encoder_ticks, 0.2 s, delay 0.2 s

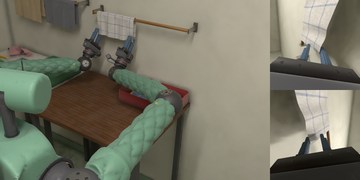R joints 95 3 -102 71 -43 -82 24, 990 211 321, 67 0 74, -74 0 67, 35. L joints 92 57 -96 90 -64 -60 51, 984 440 323, 67 0 74, 74 0 -67, 33. Torso joints 458. Camera -357 -710 903, 73 48 -48, 56 -83 2
3134,2080,888,2853,1558,1115,2317,35,3099,2695,953,3072,1316,1364,2631,33,458

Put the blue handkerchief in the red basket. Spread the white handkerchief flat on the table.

3134,2079,890,2851,1559,1115,2318,21,3098,2695,954,3071,1316,1365,2631,19,458
